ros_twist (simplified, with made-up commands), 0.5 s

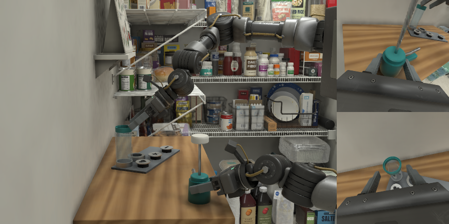R 720 -269 153, 77 0 -64, 0 -100 0, 72. L 533 32 41, 75 -54 -37, -58 -81 0, 58. Camera 670 1042 415, -5 -98 -17, -100 5 0

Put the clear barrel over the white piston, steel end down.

right_twist: {linear: {x: 0.047, y: -0.001, z: -0.040}, angular: {x: 0.00, y: 0.00, z: 0.00}}
right_gripper: {position: 0.072}
left_twist: {linear: {x: 0.000, y: 0.000, z: 0.000}, angular: {x: 0.00, y: 0.00, z: 0.00}}
left_gripper: {position: 0.048}
